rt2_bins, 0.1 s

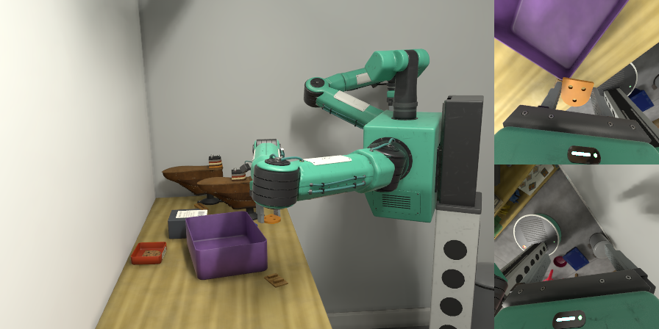R 173 -551 1141, 0 0 -100, 0 -100 0, 110. L 407 281 951, -1 0 -100, -42 -91 0, 57. Base. Camera -156 1554 1469, 43 -87 -24, -90 -44 -4

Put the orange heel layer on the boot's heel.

0 128 128 128 128 128 128 0 139 113 132 128 128 137 146 128 128 128
